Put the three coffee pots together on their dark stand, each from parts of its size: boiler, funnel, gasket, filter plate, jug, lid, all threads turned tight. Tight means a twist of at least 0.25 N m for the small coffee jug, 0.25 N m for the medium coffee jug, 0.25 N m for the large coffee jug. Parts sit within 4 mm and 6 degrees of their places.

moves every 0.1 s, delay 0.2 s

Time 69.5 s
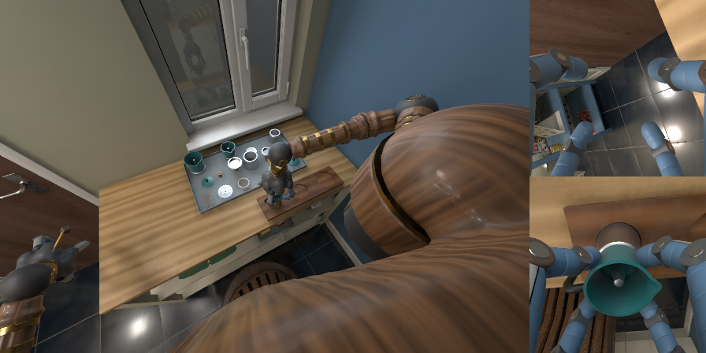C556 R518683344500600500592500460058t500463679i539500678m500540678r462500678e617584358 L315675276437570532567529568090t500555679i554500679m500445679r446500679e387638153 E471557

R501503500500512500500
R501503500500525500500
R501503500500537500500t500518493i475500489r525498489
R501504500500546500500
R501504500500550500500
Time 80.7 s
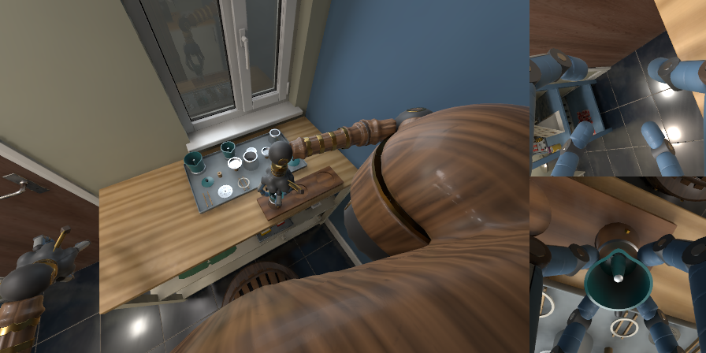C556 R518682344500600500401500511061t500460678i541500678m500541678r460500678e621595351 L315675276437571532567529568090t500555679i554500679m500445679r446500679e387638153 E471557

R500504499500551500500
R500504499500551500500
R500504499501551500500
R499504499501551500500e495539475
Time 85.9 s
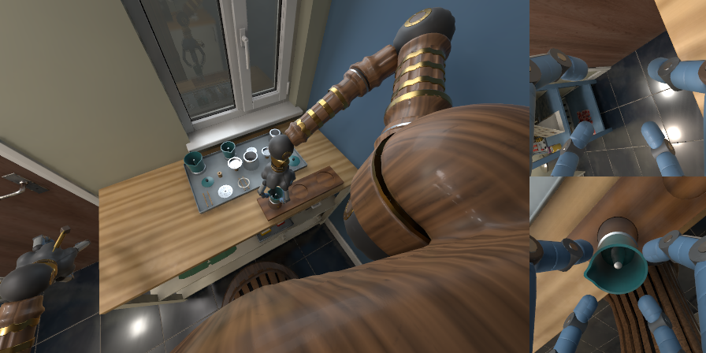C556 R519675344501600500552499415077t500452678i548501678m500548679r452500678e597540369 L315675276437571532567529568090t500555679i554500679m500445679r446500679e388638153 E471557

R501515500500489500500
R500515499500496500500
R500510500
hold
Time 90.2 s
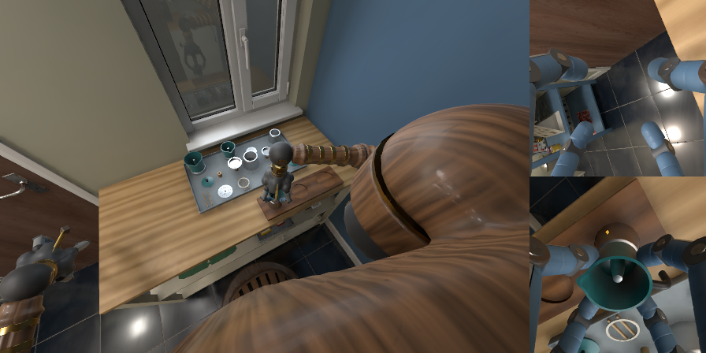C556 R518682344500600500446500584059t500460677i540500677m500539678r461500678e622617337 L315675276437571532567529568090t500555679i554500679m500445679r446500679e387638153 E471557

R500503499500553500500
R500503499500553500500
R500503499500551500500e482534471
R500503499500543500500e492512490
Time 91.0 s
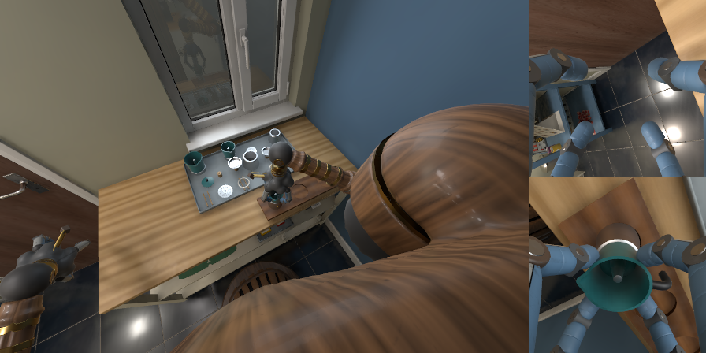C556 R519683344500600500579500562059t500460677i540500677m500539678r461500678e615641319 L315675276437571532567529568090t500555679i554500679m500445679r446500679e387638154 E471557

hold
R500502499t500508497i487501496m500487495r512500496e503495504
R500501499t500499500i499500500m500499500r501500500e505491509
Ri501500500m500501500r499500500e505489510
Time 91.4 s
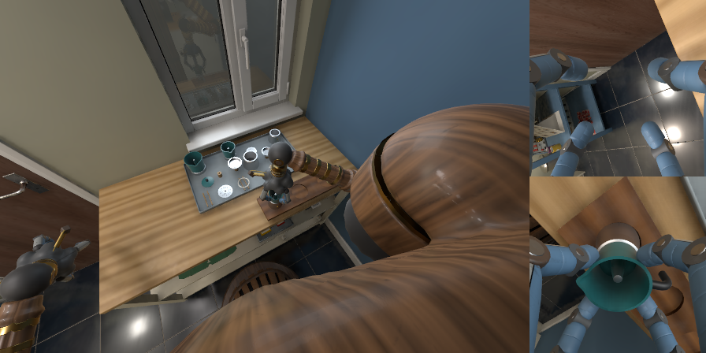C556 R518683344501600500580500560059t500460677i540500677m500539678r461500678e615640320 L315675276437571532567529568090t500555679i554500679m500445679r446500679e387638154 E471557

R500500500t500498500i502500500m500501500r499500500e504490509
Rt500498500i502500500m500501500r499500500e503494505
R501499499t500498500i502500500m500502500r498500500
R501491499t500497500i503500500m500503500r497500500e502491509
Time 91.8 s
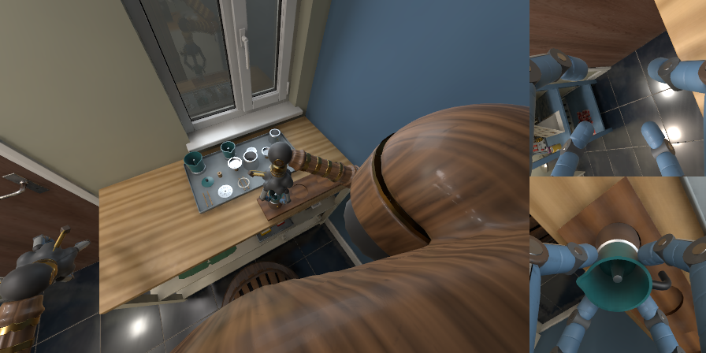C556 R518682344501600500580499560064t500458678i542500678m500541679r458500678e617636323 L315675276437571532567529568090t500555679i554500679m500445679r446500679e387638153 E471557

R501483499500499500500t500498500e502487514
R501482499500494500500t500499500e501489513
R501486499500488500500m500502500r498500500e501489513
R501492500500480500500t500499500i502500500m500503500r498500500e504484514
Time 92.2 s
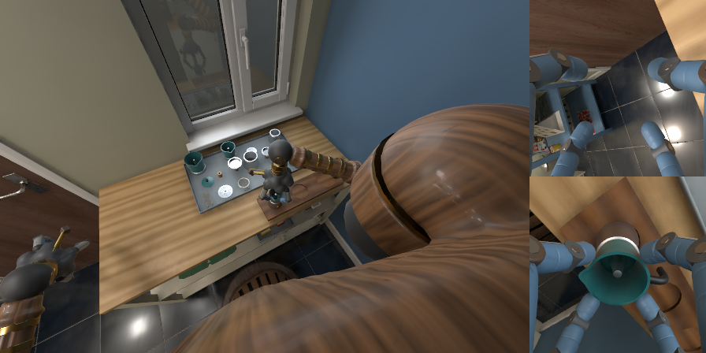C556 R518679344501600500580499560070t500455678i545500678m500544679r456500678e618633327 L315675276437570532567529568090t500555679i554500679m500445679r446500679e387638153 E471557

R501497499500472500500t500498501i502500501r497500500e506479516
R501500499500461500500t500497501i502500501m500502500
R501500499499452500500i502500501
R501500500499449500500e507461524
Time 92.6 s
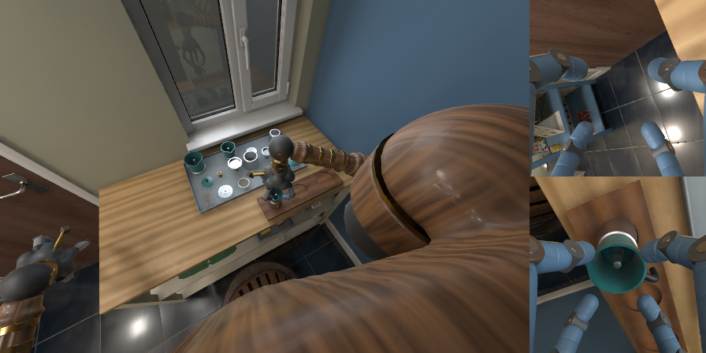C556 R519675344501600501558499581073t500454678i546500678m500547679r454500678e619626333 L315675276437570532567529568090t500555679i554500679m500445679r446500679e387638153 E471557

R501500499499448501500m500501500
R501499500500447501500
R501499499500447501500
R500499499500449500500e498462521
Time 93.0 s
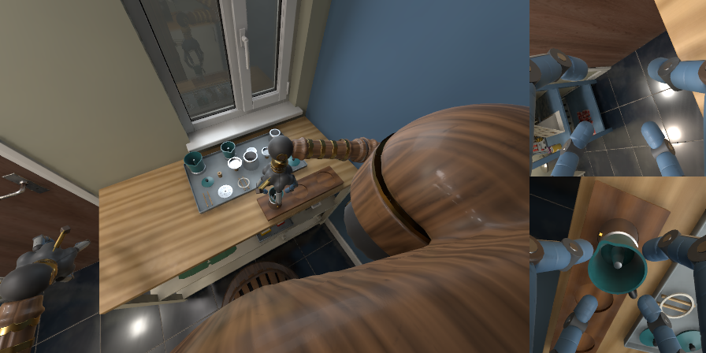C556 R519675344501600500485500599076t500452679i548500679m500548679r452500678e622609343 L315675276437571532567529568090t500555679i554500679m500445679r446500679e387638153 E471557

R501499499500450500500
R501499500499450500500
R501500499499450500500
R500499499500450500500
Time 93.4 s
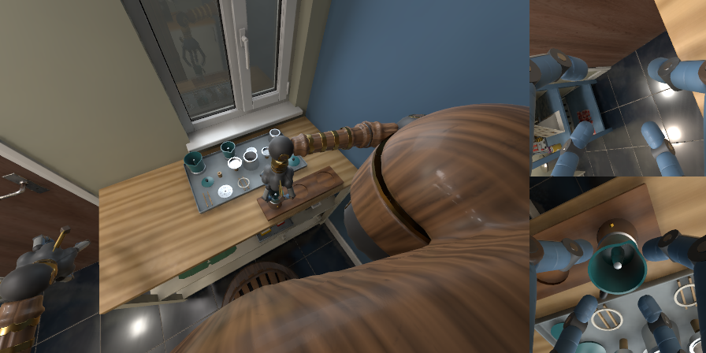C556 R518675344500600501418500558077t500452679i548500679m500548679r452500678e621593352 L315675276437570532567529568090t500555679i554500679m500445679r446500679e387638153 E471557

R501499499500450501500e491467513
R501499500500450501500
R501499500500451500500
R501499499500451500500
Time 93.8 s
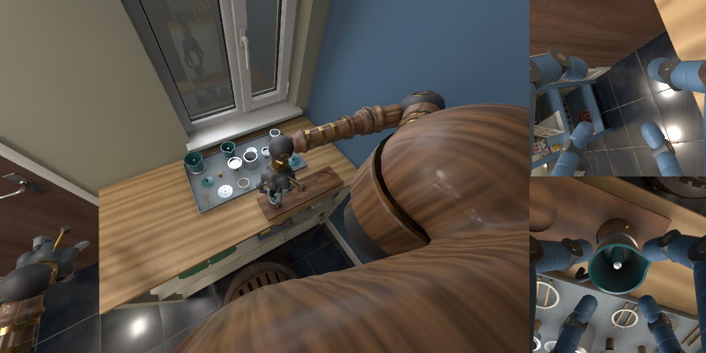C556 R518675344500600500401500484077t500452679i548500679m500548679r452500678e618578358 L315675276437570532567529568090t500555679i554500679m500445679r446500679e387638153 E471557

R501500499500450500500
R500500499500450500500e481468512
R501499499500450500500
R501499500500450500500
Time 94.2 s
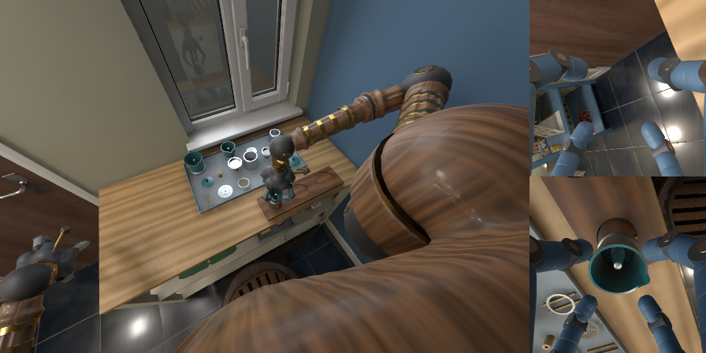C556 R518675344500600500440500420077t500452679i548500679m500548679r452500678e613565363 L315675276437570532567529568090t500555679i554500679m500445679r446500679e387638153 E471557

R501499499500450500500
R501499499500454500500
R500499499499462500500
R501502499499471500500
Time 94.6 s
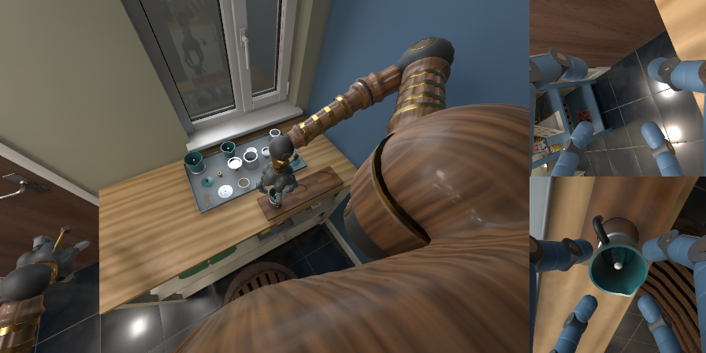C556 R519675344500600500523500403077t500452679i548500679m500548679r452500678e603548368 L315675276437571532567529568090t500555679i554500679m500445679r446500679e387638153 E471557

R501510500500480500500
R501516500500487500500
R501515499
R501510499
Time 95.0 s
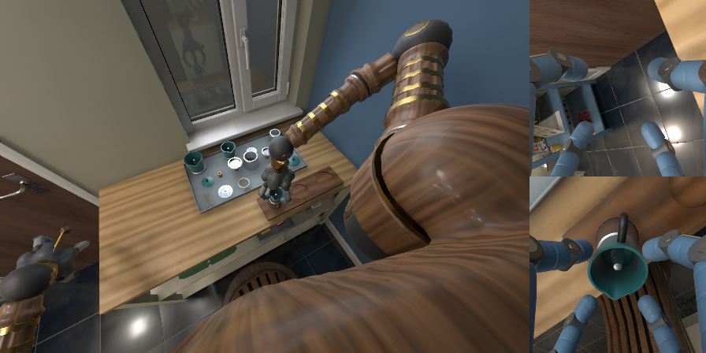C556 R519678344501600499559499419077t500452679i548500679m500548679r452500678e598547370 L315675276437571532567529568090t500555679i554500679m500445679r446500679e387638153 E471557

R501505499
hold
hold
Rt500501500i498500500m500498500r501500500
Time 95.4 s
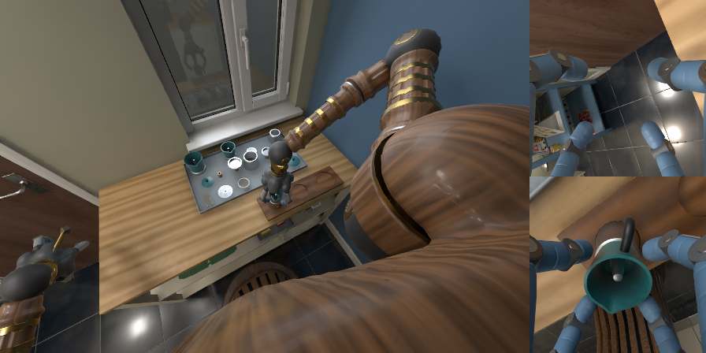C556 R519682344501600499561499421077t500452679i548500679m500548679r452500678e598550370 L315675275437571532567529568090t500555679i554500679m500445679r446500679e387638153 E471557

Rt500505500i495500500m500495500r504500500
Ri495500500
Rt500505500i495500500m500495500r504500500
Rt500505500i495500500m500495500r504500500
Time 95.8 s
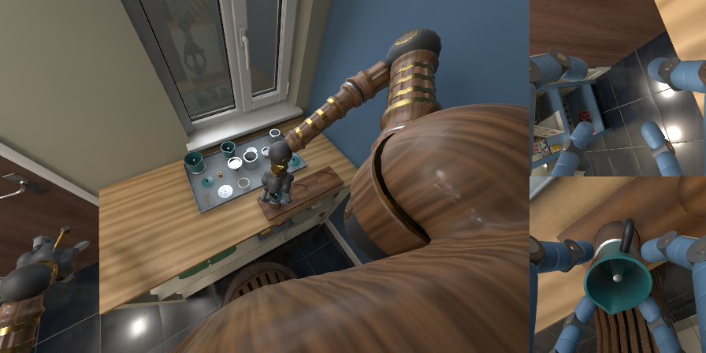C556 R519682344500600499561499421071t500455679i545500679m500546679r454500678e598550370 L315675276437571532567529568090t500555679i554500679m500445679r446500679e387638153 E471557

Ri495500500m500495500r504500500
Rt500499500i494500500m500495500r504500501
Rt500501499i498500499m500499499r499500500
Rt500509497i487500495m500488495r511500496
Rt500520492i474500487m500474488r525500488
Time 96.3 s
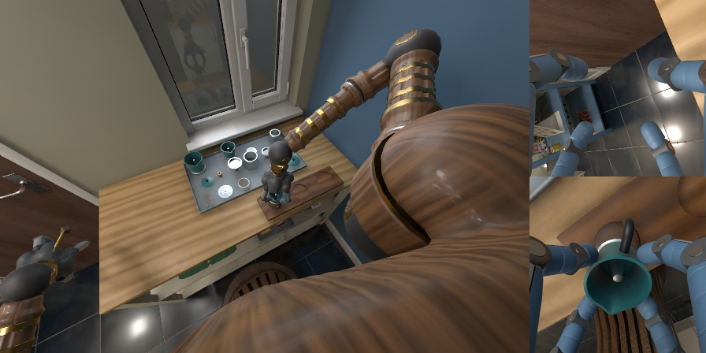C556 R519682344501600499561499421064t500458679i541500680m500541679r458500679e598550370 L315675276437571532567529568090t500555679i554500679m500445679r446500679e387638153 E471557

Rt500527487i462500480m501463481r537500481
R501502499
R501505499i464500481r535500482
R500505499500509501500t500525489
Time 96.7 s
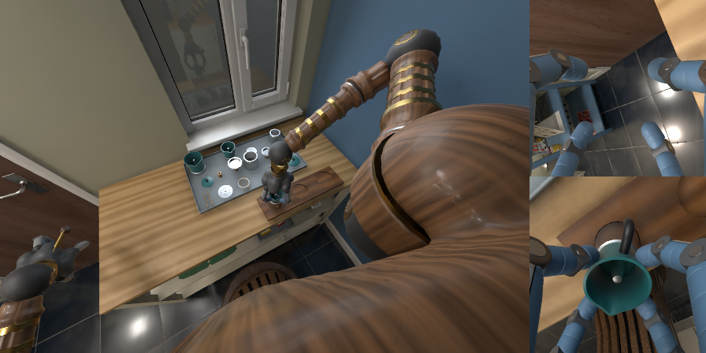C556 R519683344500600499561499421059t500461678i539500678m499540678r460500678e598550370 L315675275437571532567529568090t500555679i554500679m500445679r446500679e387638153 E471557

R501505499500521500500
R501506499500533500500
R501506499500543500500
R501507499500548500500
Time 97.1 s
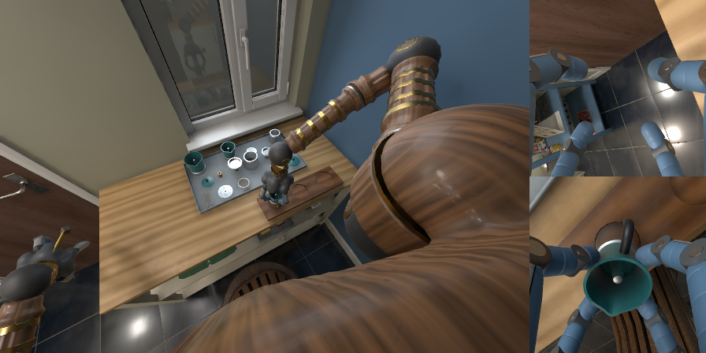C556 R519683344500600500543500410059t500461678i539500678m500540678r461501677e600553370 L315675276437571532567529568090t500555679i554500679m500445679r446500679e387638153 E471557

R501507499500549500500
R500507499500549501500
R500508499500549501500
R501508499500549500500
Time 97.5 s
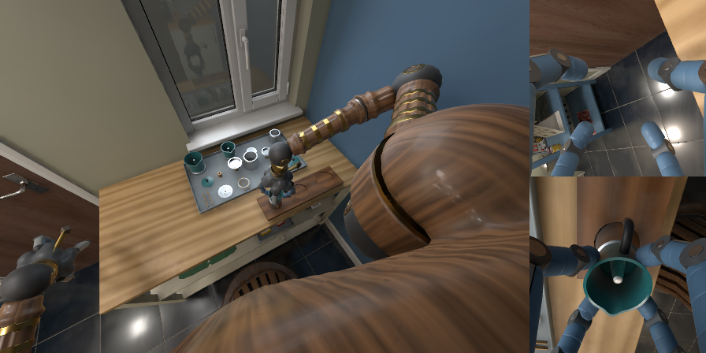C556 R518683344500600500464500407059t500461678i539500678m501539678r461501677e612570364 L315675276437571532567529568090t500555679i554500679m500445679r446500679e387638154 E471557

R500508500500549500500e513540484
R500509500500549500500e511538484
R500509500500550500500
R501510500500550500500
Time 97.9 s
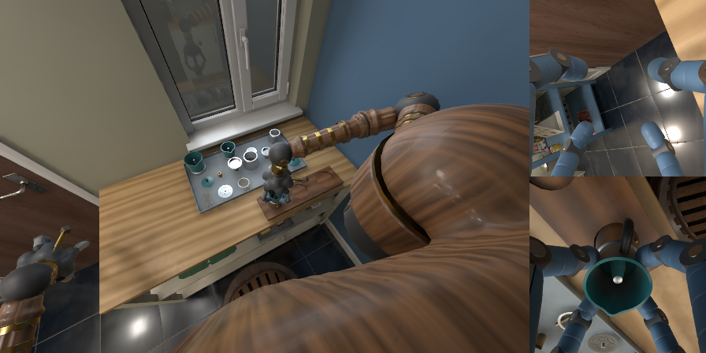C556 R518683345500600500415500448059t500461678i539499678m500539677r461500677e617582359 L315675276437571532567529568090t500555679i554500679m500445679r446500679e387638154 E471557

R501510500500549501500
R501510500500549500500
R501511500500549500500
R500511500501549500500
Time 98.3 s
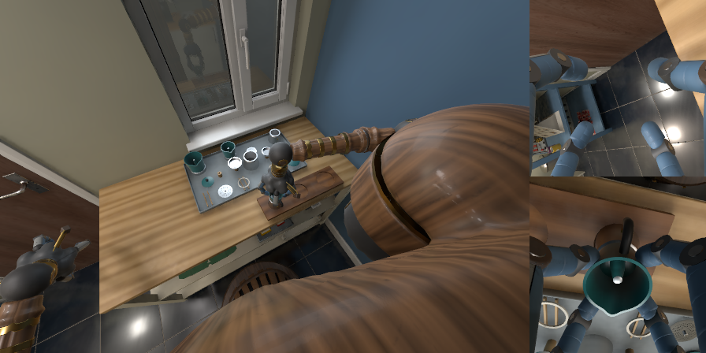C556 R518683345500600500402500520059t500461678i539499678m500539677r461500677e621598350 L315675276437571532567529568090t500555679i554500679m500445679r446500679e387638154 E471557

R500512500501549500500
R501512500500549500500
R501512500500549500500
R501513500500542500500e497523482
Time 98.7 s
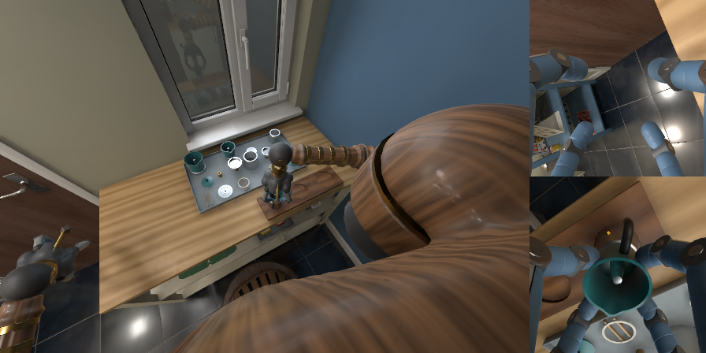C556 R518683345500600500449500586058t500461678i539500678m500539677r461500677e622620337 L315675276437571532567529568090t500555679i554500679m500445679r446500679e387638154 E471557

R501513500501533500500e499508494
R501513500500530500500e499506495
R501514500500531500500e499505495
R501514500500532500500e499504495
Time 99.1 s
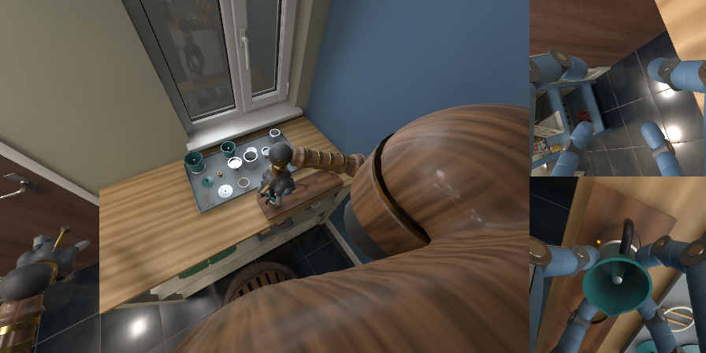C556 R518683345500600500497500600058t500461678i538500678m500539677r460500677e621625333 L315675276437571532567529568090t500555679i554500679m500445679r446500679e387638155 E471557

R501515500500532500500e500504496
R501515500500532500500e500505496
R501515500500532500500e499505496
R501516500500533500500e499506494
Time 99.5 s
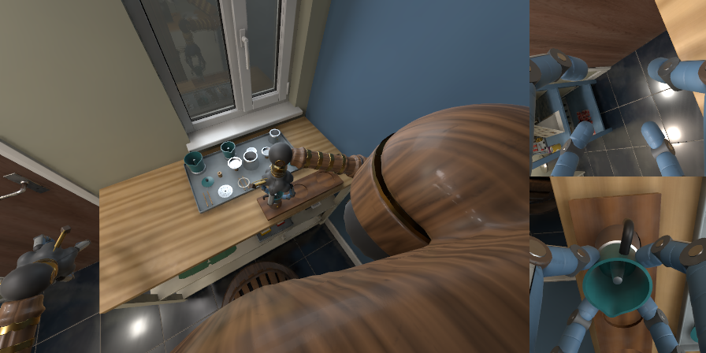C556 R518683345500600500543500590058t500461678i538500677m500539677r461501677e621626332 L315675276437570532567529568090t500555679i554500679m500445679r446500679e387638155 E471557

R501516500500532500500e499504496
R501516500499522499500e499504497
Re499505497
hold
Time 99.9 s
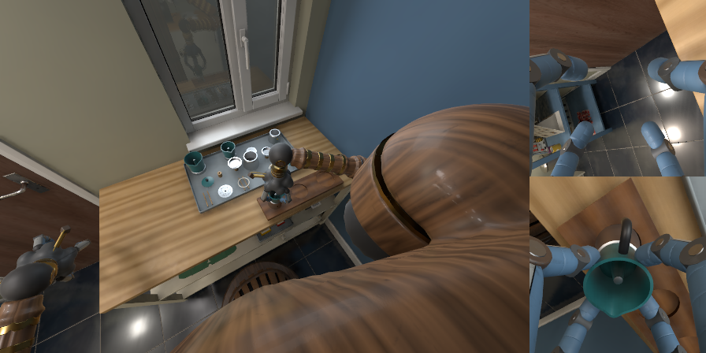C556 R518684345500600500580500561058t500461678i539498677m503539677r462503676e621626332 L315675276437570532567529568090t500555679i554500679m500445679r446500679e387638155 E471557

R500516500500502500500
hold
hold
R500518501r532497485
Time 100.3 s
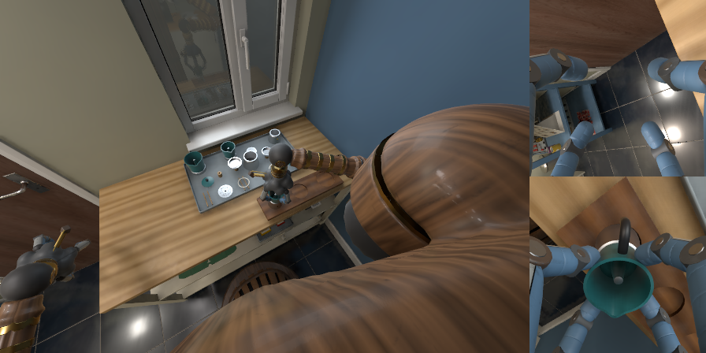C556 R518684345500600501580499560058t500462678i539498677m503539677r462503676e621627331 L315675276437570532567529568090t500555679i554500679m500445679r446500679e387638155 E471557

R500519501499503499500
R501519501499511499500
R501519501499519500500
R500519501499523500500
R500519501498524500500e494520482
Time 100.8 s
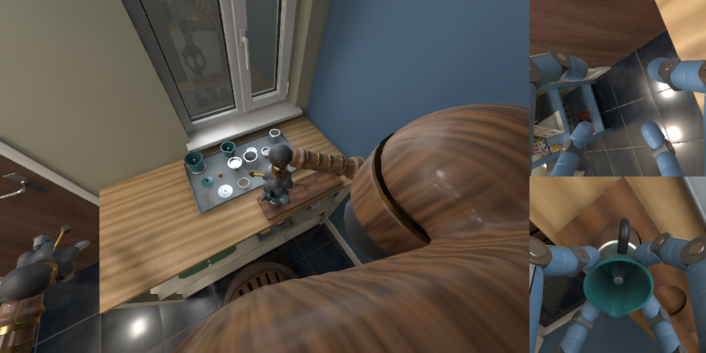C556 R518684345500600501586499552058t500461678i540496677m505539676r462504675e620630329 L315675276437570532567529568090t500555679i554500679m500445679r446500679e387638155 E471557

R500519501498524500500
R500519501499522499500
R500518501499515499500
hold
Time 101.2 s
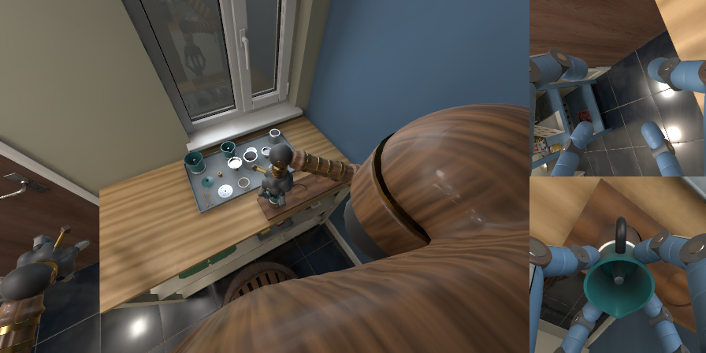C556 R518684345500600501597500526058t500461678i540495677m507539676r463505675e618635324 L315675277437570532567529568090t500555679i554500679m500445679r446500679e387638155 E471557

R501518501498503500500
hold
Rt500519492i471504488m496473489r523496491
R501514501t500506498i489502498m498490498r508498498
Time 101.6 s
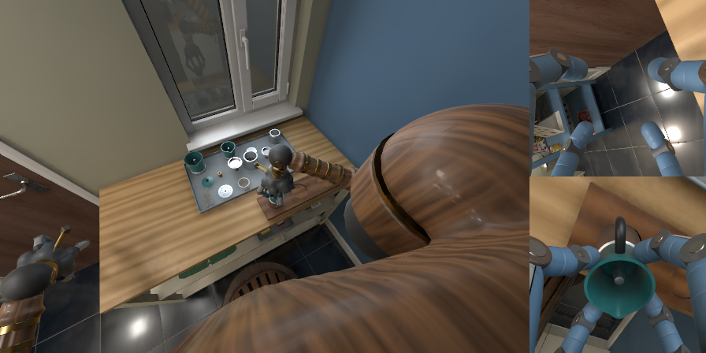C556 R518684345500600501599500515058t500462678i540494677m508539676r464506674e617638322 L315675277437570532567529568090t500555679i554500679m500445679r446500679e387638155 E471557

R501509501498501500500t500499500i500500501m500500501r500500501
R501505502t500499500i501500500m499501500r499500500
R501499501499500500500t500498500m499501500r499500500
R501496500500500500500t500498500i502500500m500502500r499500500
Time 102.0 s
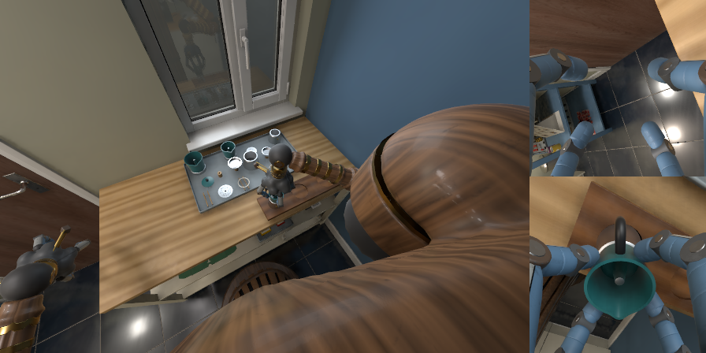C556 R518685344500600500599500515061t500460678i542494678m508540677r462506676e617638321 L315675276437571532567529568090t500555679i554500679m500445679r446500679e387638154 E471557

Rt500494500i504501500m498504500r495499500
Rt500494501i506504501m495507501r491496502
Rt500495501i505504501m494505502r490494503
Ri503504501m495504502r494495503
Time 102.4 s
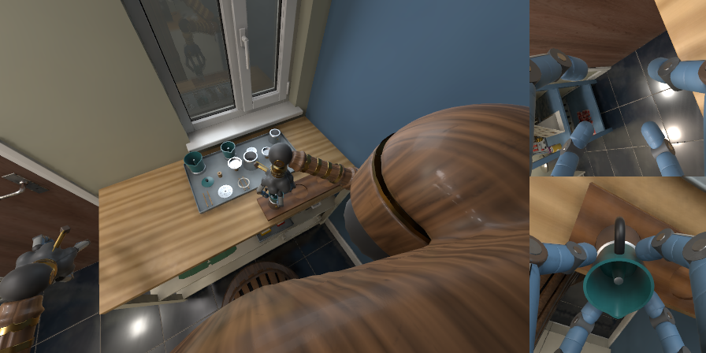C556 R518684344500600500599500515068t500456678i544495678m507543677r458506676e617638321 L315675276437570532567529568090t500555679i554500679m500445679r446500679e387638153 E471557

Rt500498500m497502501r498497501
hold
hold
hold
Rm499500500
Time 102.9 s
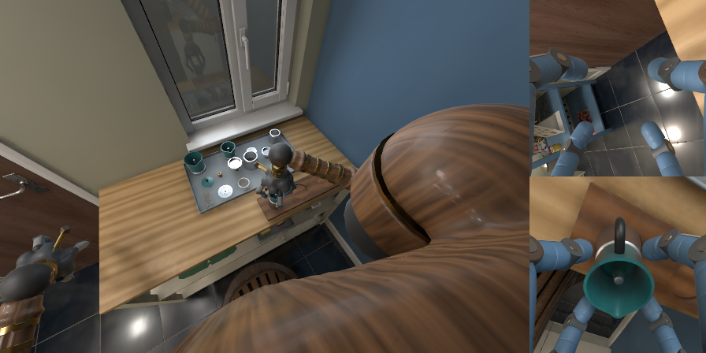C556 R518684344500600500599500515078t500451679i548499679m501548679r451500678e617638321 L315675276437571532567529568090t500555679i554500679m500445679r446500679e387638153 E471557

R501501499
hold
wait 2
R501490499
R501481499e498495510
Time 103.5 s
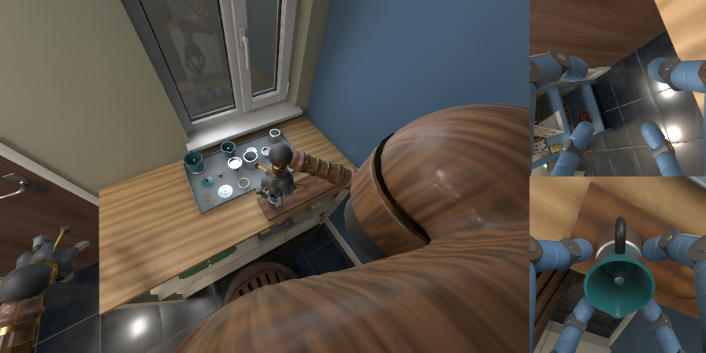C556 R518684344500600500599500515078t500451679i548499679m500548679r451500678e617638321 L315675276437571532567529568090t500555679i554500679m500445679r446500679e387638153 E471557

R501478499500497500500e501484520
R501479500500493500500e505475526
R501487500500484500500e506474523
R501496499500474500500e506476519
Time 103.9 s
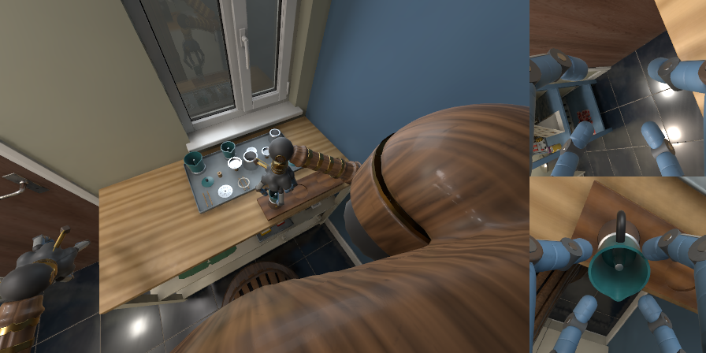C556 R519675344500600500598500520078t500451679i548499679m500548679r451500678e618632328 L315675276437570532567529568090t500555679i554500679m500445679r446500679e387638153 E471557

R501500499500463500500e508472520
R501500499499455500500
R501500500499459500500
R501500500500470501500
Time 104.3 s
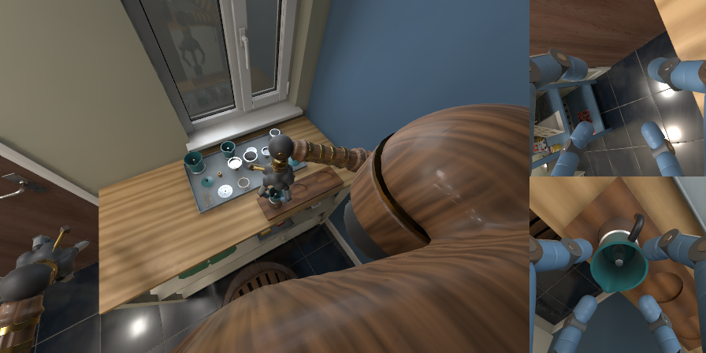C556 R519674344501600500579499561078t500451679i548499679m500548679r451500678e620623335 L315675276437570532567529568090t500555679i554500679m500445679r446500679e387638153 E471557

R501500499500484501500e503487506
hold
hold
hold
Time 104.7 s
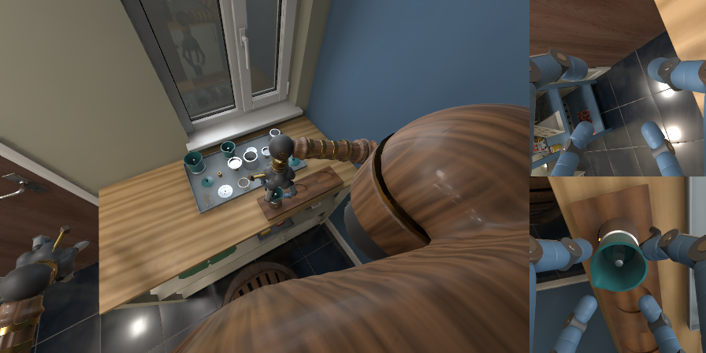C556 R519674344500600500551500586078t500451679i548499679m500548679r451500678e622613341 L315675276437570532567529568090t500555679i554500679m500445679r446500679e387638153 E471557

R499489500t500505500i495501500m500494500r504500500
R497480501500499500500t500511500i489501500m500488500r510500500e495482516
R492480502500497500500t500512500i488500500m500488500r511500501e492470526
R487485504500494500500t500512500i488500500m500487500r511500500e486476525
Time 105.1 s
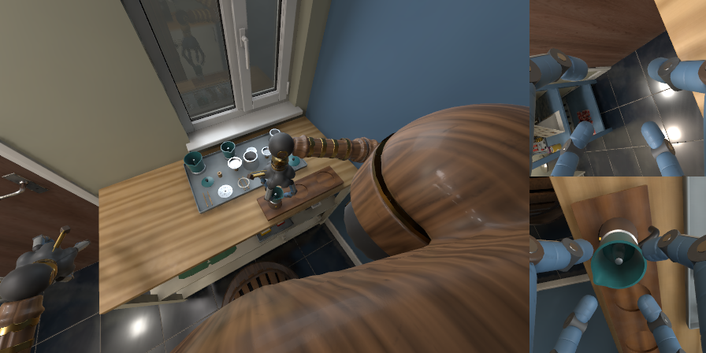C556 R518671344500600500551500586073t500454679i546500679m500546679r453500678e622612341 L315675276437570532567529568090t500555679i554500679m500445679r446500679e387638153 E471557

R481492507500488500500t500512500i488500500m500487500r512500500
R475498509500484500500t500511500i488500500m500489500r513500500
R471503509500482500500t500505500i494500500m500494500r510500500
R469504511500482501500t500504500i495500500m500496500
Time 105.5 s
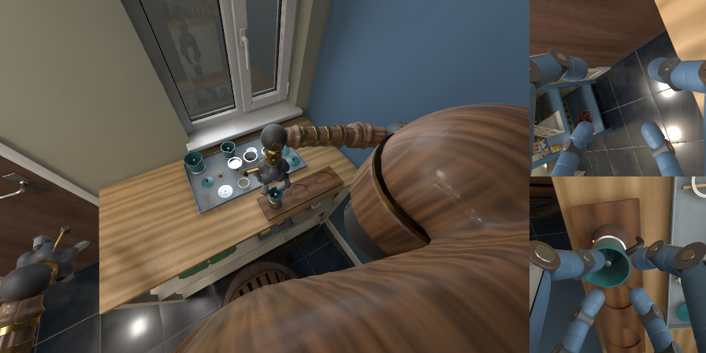C556 R511666347501600500539500592041t500470679i532500679m500530680r467500679e616603352 L315675276437571532567529568090t500555679i554500679m500445679r446500679e387638153 E471557

R468505511500482501500t500502499i496500498m500495498r503500498
R468505511500482501500t500506498i491500496m500491496r506500497e467493520
R468505511501482500500t500501500i499500500m500500499r501500500
R468505511501482501500t500499501m500503501r499500501
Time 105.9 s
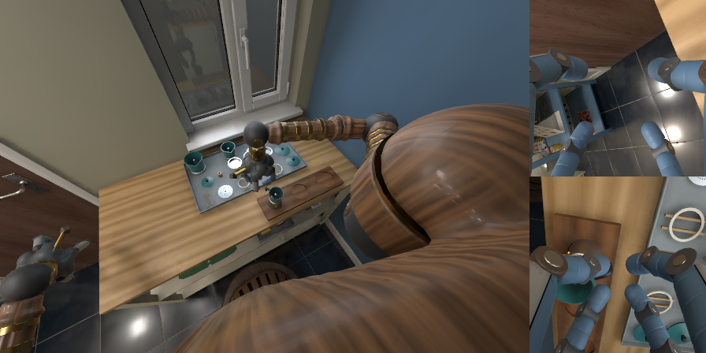C556 R497668352501600500511500599029t500475678i525500678m500524679r475500678e602601361 L315675276437571532567529568090t500555679i554500679m500445679r446500679e387638153 E471557

R468505510500482501500i504500502
R469505511500482501500m500502501
R469505511500482501500
R469505511501483501500e468492511
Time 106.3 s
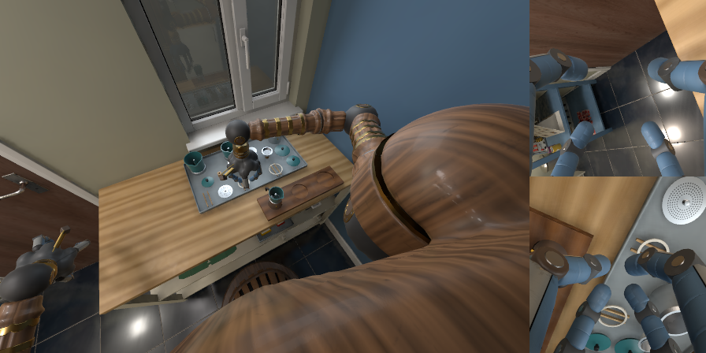C556 R482670357501600500483500599030t500475679i524500679m500525678r475500678e587598369 L315675275437571532567529568090t500555679i554500679m500445679r446500679e387638153 E471557

R468504511501483501500e468498508
R469504511500482501500e468505504
R469505511500482501500
R469505511501482501500
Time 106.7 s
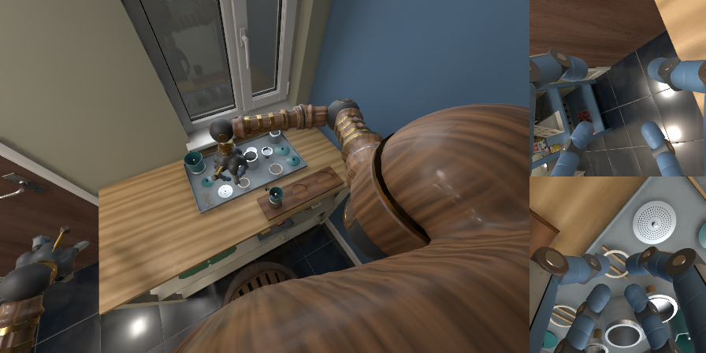C556 R466673363501600499454501589030t500475679i525500679m500525679r475500678e569597374 L315675275437571532567529568090t500555679i554500679m500445679r446500679e388638153 E471557

R469505511501482501500
R468505511501482501500
R469504512501482501500
R469504511500482501500e467493501
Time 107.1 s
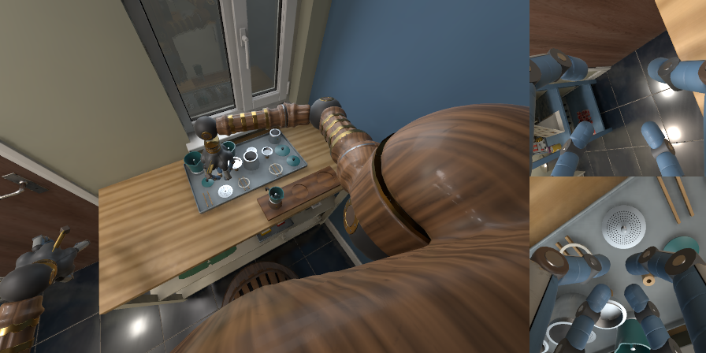C556 R451676368500600500431500572030t500475679i525500679m500525679r475500678e554596375 L315675275437571532567529568090t500555679i554500679m500445679r446500679e388638153 E471557

R469505511500482501500e466493500
R469506511501482501500
R471507510501483501500
R475508510501484501500
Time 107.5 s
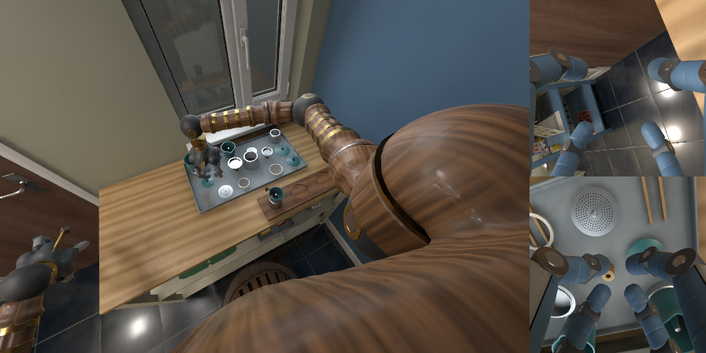C556 R437679373500600500413501550030t500475679i525500679m500525679r475500678e540593375 L316675275437571532567529568090t500555679i554500679m500445679r446500679e388638153 E471557

R480514508501487501500
R486519505501492501500
R493521502e487508495
R498519500500499501500
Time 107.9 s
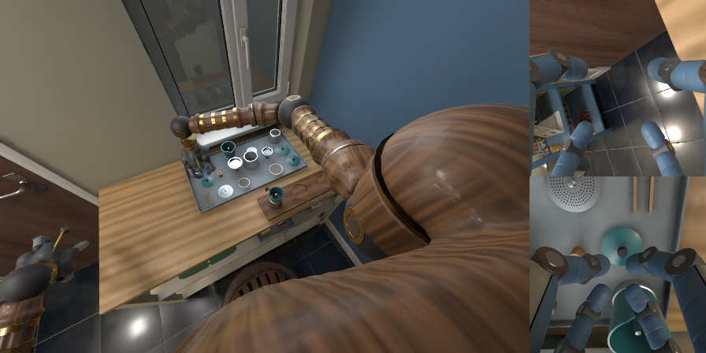C556 R427685377500600500405500532030t500475679i525500679m500525679r475500678e530595373 L316675275437571532567529568090t500555679i554500679m500445679r446500679e388638153 E471557

R501510500
hold
hold
hold
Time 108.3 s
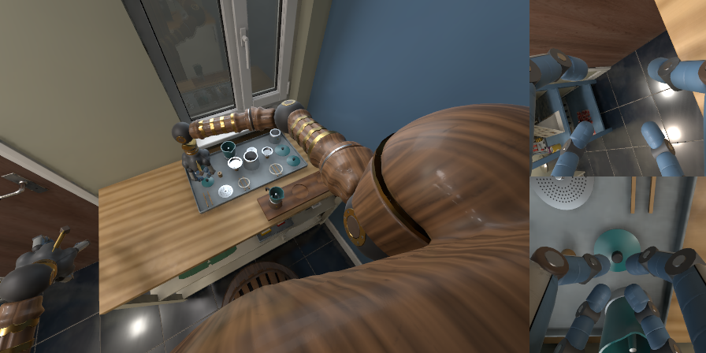C556 R426690377500600500405500531030t500475679i525500679m500525679r475500678e528597372 L316675275437571532567529568090t500555679i554500679m500445679r446500679e388638153 E471557

hold
hold
hold
R502498500
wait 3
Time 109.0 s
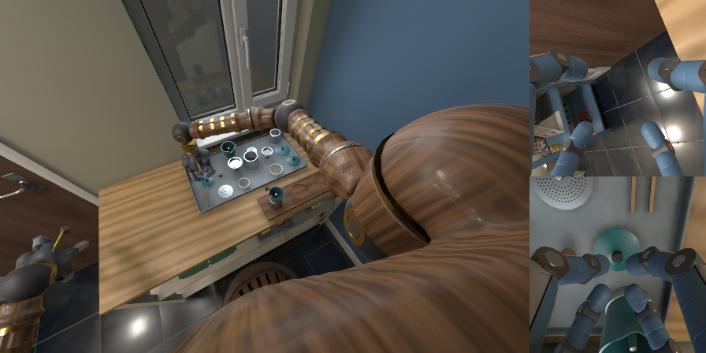C556 R426690377500600500405500531030t500475679i525500679m500525679r475500678e528597372 L316675275437571532567529568090t500555679i554500679m500445679r446500679e388638153 E471557

R501509500
R501518500
R502524499
R502525499
